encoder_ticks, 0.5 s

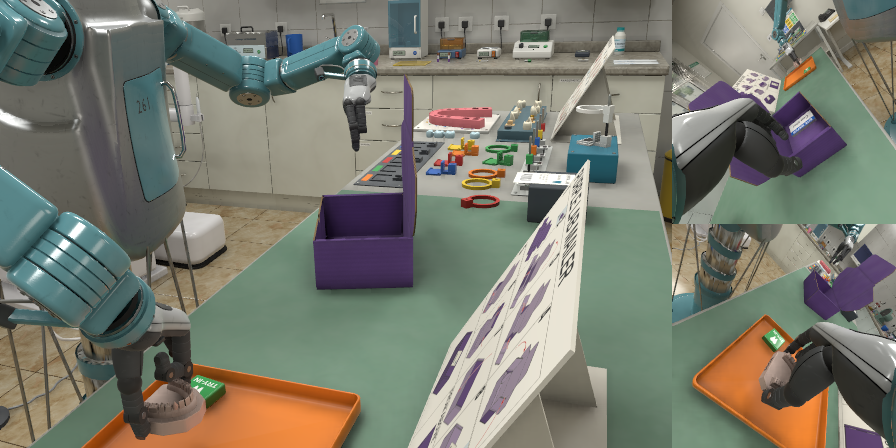R joints 53 101 -88 94 142 -54 -110, 258 -499 908, -1 -1 -100, 31 95 -1, 40, tips 15 10 124, 16 85 125, 6 43 64. L joints 47 43 -33 94 98 -82 -56, 460 186 1010, 0 -21 -98, -2 98 -21, 20, tips 15 -22 125, 15 -72 125, 7 -44 74. Torso joints 361. Base. Camera 468 -1057 1300, -4 94 -34, 100 3 -5
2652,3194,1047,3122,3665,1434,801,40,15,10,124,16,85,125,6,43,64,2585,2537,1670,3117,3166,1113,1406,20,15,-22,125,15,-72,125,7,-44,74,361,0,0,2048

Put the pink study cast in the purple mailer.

2662,3236,1134,3224,3605,1414,933,25,16,30,122,17,65,123,6,44,63,2586,2536,1669,3115,3166,1113,1406,20,15,-22,125,15,-72,125,7,-44,74,361,0,0,2048
